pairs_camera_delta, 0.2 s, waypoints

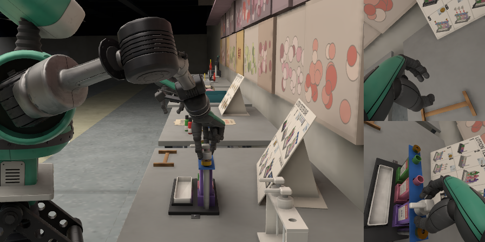R 64 88 1143, 3 98 18, 48 -18 86, 39, tips 14 20 125, 24 73 125, 6 74 125, -10 42 58, -22 41 53. L -38 -42 1577, 1 98 17, -100 3 -10, 34, tips 15 -22 124, 23 -71 125, 6 -71 125, -10 -41 66, -22 -40 59. Base. Camera 1297, -1 -98 -17

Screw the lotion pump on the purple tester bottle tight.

R: position x=+0 y=+0 z=+0 rotation rx=-0.3 ry=+0.0 rz=+0.1 grip=+3 thumb thumb_x=+1 thumb_y=-3 thumb_z=+0 index index_x=+0 index_y=+3 index_z=+0 middle middle_x=+0 middle_y=+2 middle_z=+0 ring ring_x=+0 ring_y=-1 ring_z=+4 little little_x=+1 little_y=-2 little_z=+4 | L: position x=+0 y=+0 z=+0 thumb thumb_x=+0 thumb_y=+0 thumb_z=+0 index index_x=+0 index_y=+1 index_z=+0 middle middle_x=+0 middle_y=-1 middle_z=+0 ring ring_x=+0 ring_y=+0 ring_z=+0 little little_x=+0 little_y=+0 little_z=-1 | base forward=+0 left=+0 turn_left=+0.0
